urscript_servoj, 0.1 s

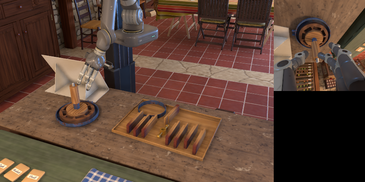R joints 65 29 3 121 126 -33 -123, 203 -508 247, -25 -39 -88, 59 -78 18, 27, tips 0 -47 176, 30 39 190, 0 4 174, -30 37 187. Torso joints 932. Base. Camera 1410 -1296 957, -62 61 -49, 71 71 -2
servoj([1.1261, 0.5136, 0.0488, 2.1172, 2.2069, -0.5822, -2.1476])
rq_move(209)
set_thumb([0.000, -0.047, 0.176])
set_index([0.030, 0.039, 0.190])
set_middle([0.000, 0.004, 0.174])
set_ring([-0.030, 0.037, 0.187])
set_torso([0.932])
set_base([0.000, 0.000, 0.0000])

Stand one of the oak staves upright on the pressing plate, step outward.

servoj([1.0574, 0.5438, -0.0083, 2.1209, 2.1721, -0.5008, -2.0034])
set_thumb([0.000, -0.046, 0.176])
set_index([0.030, 0.034, 0.189])
set_ring([-0.030, 0.023, 0.185])
set_base([0.000, 0.000, -0.0002])
